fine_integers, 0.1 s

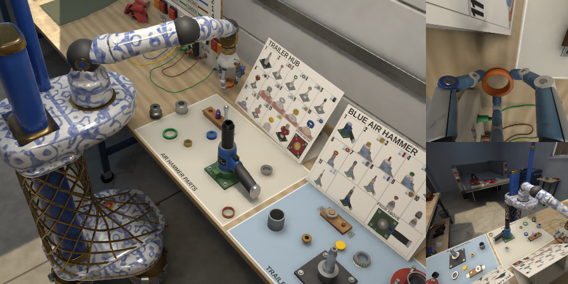R 629 -36 54, 1 0 -100, -88 48 -1, 51, tips 0 -32 146, 30 17 146, -29 17 146. Base. Camera -378 -1334 1231, 43 60 -68, 81 -58 0
62905,-3567,5404,-15995,26934,-91,5068,0,-3207,14587,2978,1654,14589,-2935,1695,14601,0,0,0

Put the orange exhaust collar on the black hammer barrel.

62209,-3609,7955,-18050,25641,39,3570,0,-2020,14231,1382,770,14033,-1301,780,14038,-7,-2,-2
